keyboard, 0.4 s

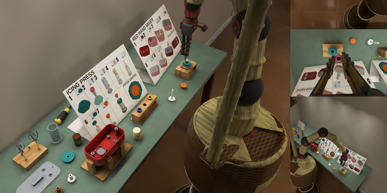R 228 924 1278, -1 100 -1, -52 -1 -85, 23. Base. Camera 1960, 0 71 71, 100 -1 0

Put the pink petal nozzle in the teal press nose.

> d15 f9 w19 x5
